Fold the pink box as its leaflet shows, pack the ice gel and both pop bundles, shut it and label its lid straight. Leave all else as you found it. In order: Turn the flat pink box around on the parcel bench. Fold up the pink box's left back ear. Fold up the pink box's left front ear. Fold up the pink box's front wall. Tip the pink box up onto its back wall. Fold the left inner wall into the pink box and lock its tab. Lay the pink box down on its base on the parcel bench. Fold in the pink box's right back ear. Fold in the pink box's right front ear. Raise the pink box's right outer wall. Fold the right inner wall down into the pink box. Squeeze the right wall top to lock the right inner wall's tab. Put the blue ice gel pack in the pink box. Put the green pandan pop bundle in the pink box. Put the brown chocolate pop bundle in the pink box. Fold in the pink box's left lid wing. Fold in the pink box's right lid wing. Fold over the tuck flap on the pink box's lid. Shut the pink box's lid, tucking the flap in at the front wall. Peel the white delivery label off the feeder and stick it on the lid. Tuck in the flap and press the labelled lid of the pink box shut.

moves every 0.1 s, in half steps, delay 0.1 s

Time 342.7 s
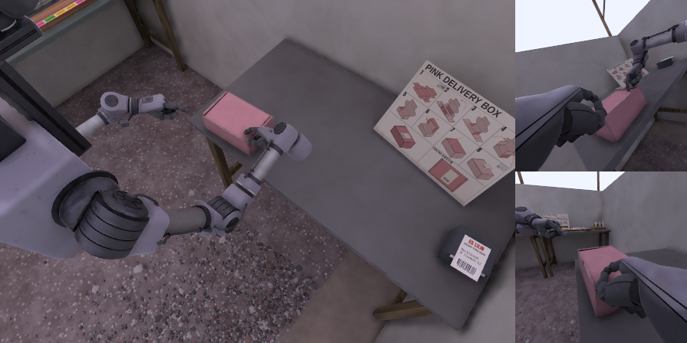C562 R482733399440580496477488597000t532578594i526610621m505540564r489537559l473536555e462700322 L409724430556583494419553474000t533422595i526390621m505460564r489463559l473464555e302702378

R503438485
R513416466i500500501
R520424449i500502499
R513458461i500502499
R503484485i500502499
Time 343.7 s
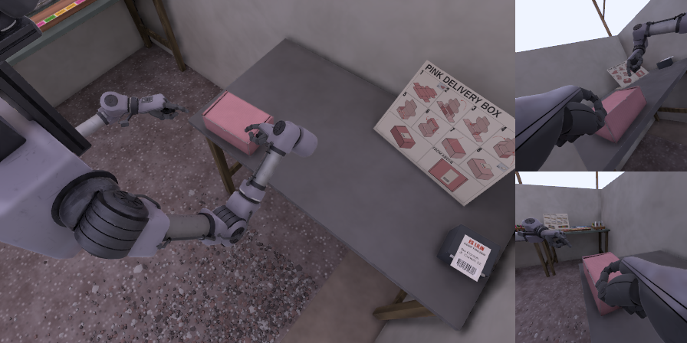C562 R485717391441580493478492597000t532575598i526610622m505539566r489537559l473536555e466701314 L409724430556583494419553474000t533422595i526390621m505460564r489463559l473464555e302702378

Rt490436532i500496502m500526552r500509545l501498527
Rt487424523i499495503m500559556r497547561l496521550
Rt486440508i500497501m500558538r495564549l488561545
Rt490463497i500499501m500540512r495555521l487565524
Rt495483496m500520500r498527502l491543502
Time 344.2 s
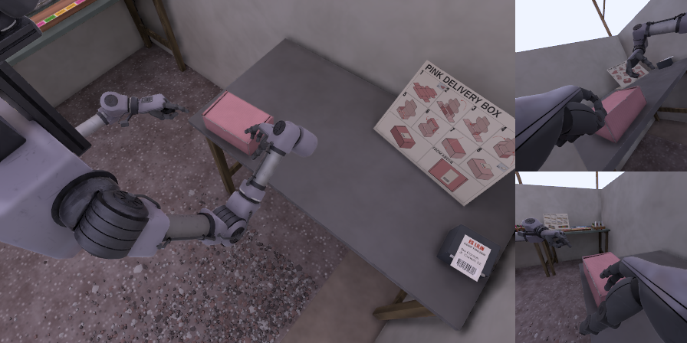C562 R485717391441580493478492597089t517497626i526606624m505595626r485591624l464583610e466701314 L409724430556583494419553474000t533422595i526390621m505460564r489463559l473464555e302702378

Rm500511499r499515498l496518494
Rl498507496
hold
Rm500501500 B498496503
B495490507
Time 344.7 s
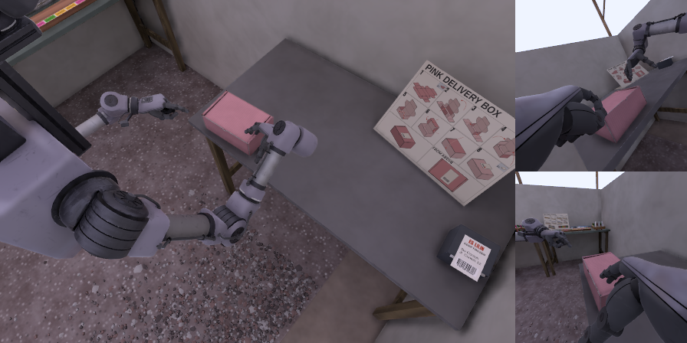C562 R484717391441580493478492597096t515488623i526606624m505606625r484606622l461599605e466701314 L409724430556583494419553474000t533422595i526390621m505460564r489463559l473464555e302702377

B491482512
B488475516
B484467521
R503500496 B482461525
B479454530
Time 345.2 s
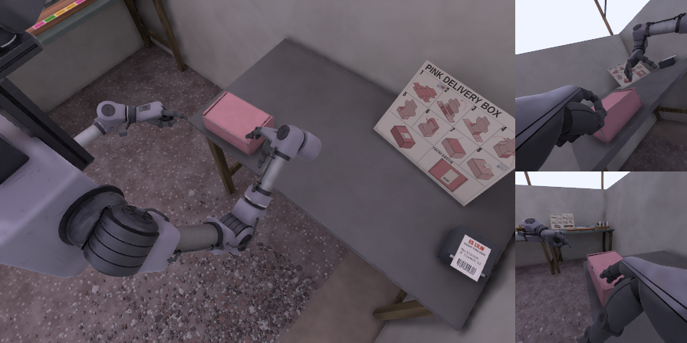C562 R487717382441580488471492595096t516488623i526606624m505607625r484606622l461599605e474701306 L409724416556583499421553468000t533422595i526390621m505460564r489463559l473464555e306702358

B476449534
B474444537
B473440539
B472437541
B471435543
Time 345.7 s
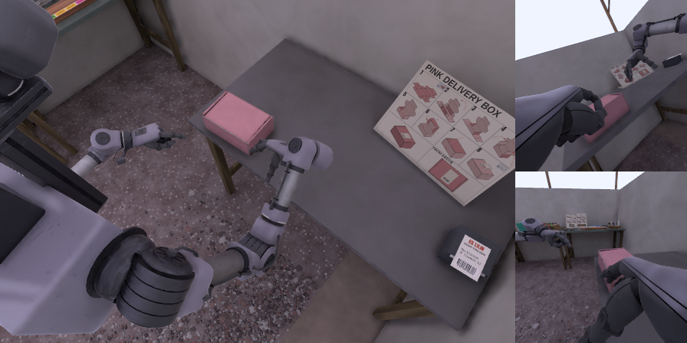C562 R494717367444580480458493590096t515488623i526606624m505607625r484606622l461599605e490701290 L411724389556583506427553457000t533422595i526390621m505460564r489463559l473464555e317702319

B470434543
B470433544
B470433544
B471435542
B471437541
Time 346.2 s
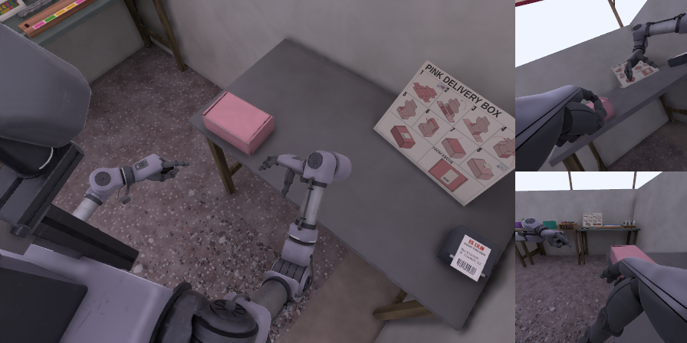C562 R503717353447580472445493583096t515488623i526606624m505607625r484606622l461599605e512701275 L418724363555583514434553447000t533422595i526390621m505460564r489463559l473464555e336702277

B472438540
B474443537
B476447535
B478453532
B481459527
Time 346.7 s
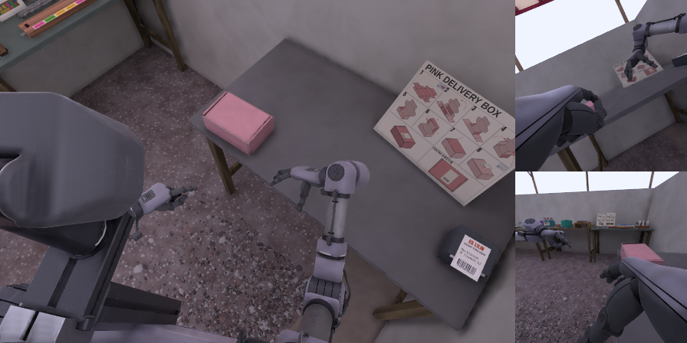C562 R513717341451580466435493575096t515488623i526606624m505607625r484606622l461599605e532701266 L427724340552583521441553439000t533422595i526390621m505460564r489463559l473464555e358702243

B483465523
B486472518
B490480514
B494488509
hold
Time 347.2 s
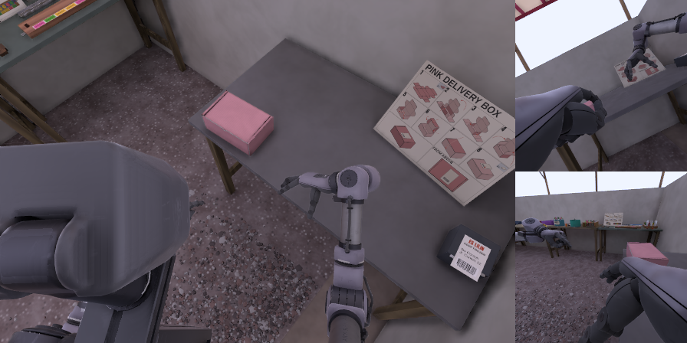C562 R518717336454580463430492571096t515488623i526606624m505607625r484606622l461599605e542701262 L433724329551583525445553435000t533422595i526390621m505460564r489463559l473464555e369702229

hold
hold
hold
hold
hold
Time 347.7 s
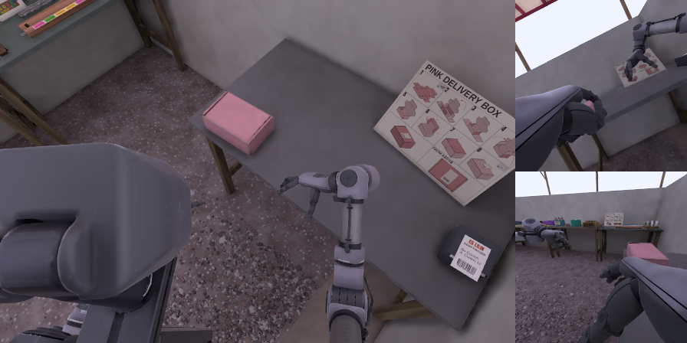C562 R517717336453580463430492571096t515488623i526606624m505607625r484606622l461599605e542701262 L432724329551583525445553435000t533422595i526390621m505460564r489463559l473464555e369702229

hold
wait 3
R515506499494512492500t499505501i500496501m500498500r500499500l501497501
R531514495489524483500t500509501i499492501m500495500r500495500l501495503
R541518492487530480500t500512501i499489501m500491500r501492500l502493503
R539516493487530480500t500512500i499489500m500490500r501490500l501493502
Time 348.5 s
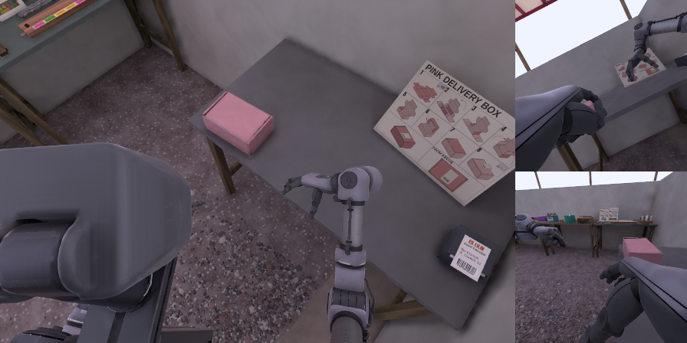C562 R523719335456582464440503580088t515497624i525598626m505602625r484601622l462593607e544702258 L432724329551583525445553435000t533422595i526390621m505460564r489463559l473464555e369702229

R537514494486530482500t500511500i499490500m500489500r501490500l502492502
R539514493488530482500t500511500i499490500m500489500r501489500l502491501
R541514492488532482500t500511500i499490500m500489500r501489500l502491500
R541514492491532482500t500511500i499489500m500489500r501489500l502490500
R538514491492532484500t500510500i499489500m500489500r501489500l501495500
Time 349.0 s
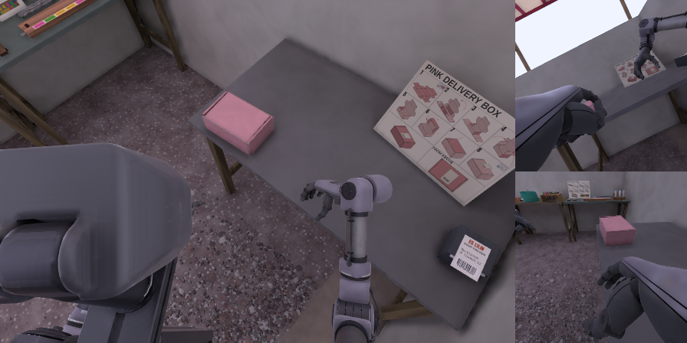C562 R533723333459585466467521592055t515513624i524582625m505585625r486585622l465579609e546703253 L432724329551583525445553435000t533422595i526390621m505460564r489463559l473464555e369702229

R540514490492534484500t500503500i500495500m500488500r501489500l501495500
R540514490492534484500t500502500i500495500m500495500r500495500
R542512489493534483500t500502500m500495500r500495500
R541512487494534485500i500497500m500501500
R541512487497534486500t499500500i500499500m500499500r500498500
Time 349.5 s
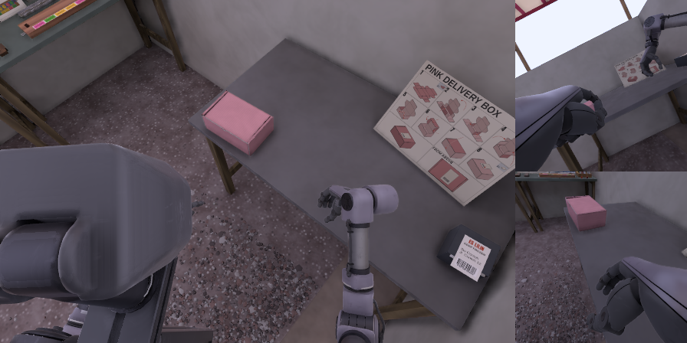C562 R543726331461588472496529596040t515519624i523574626m505575625r487575622l466574609e548705246 L432724329551583525445553435000t533422595i526390621m505460564r489463559l473464555e369702229

R541512487497536486500t499500500
R542510485497536486500t500504500i500498500m500498500
R542510485497536486500t500501500i500500499m500499500
R542508485500534487500t500501500i500501500m500499500
R542508485501536486500i500501500
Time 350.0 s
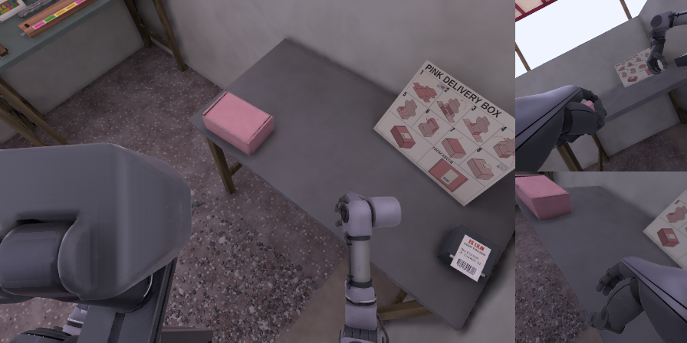C562 R555729327465592483534530589037t515521624i523572625m505574625r487574622l466574609e549707238 L432724329551583525445553435000t533422595i526390621m505460564r489463559l473464555e369702229

R543508482501536486500
R542508480504536486500
R542508480504534486500
R543508479506534486500
R543506479506534486500
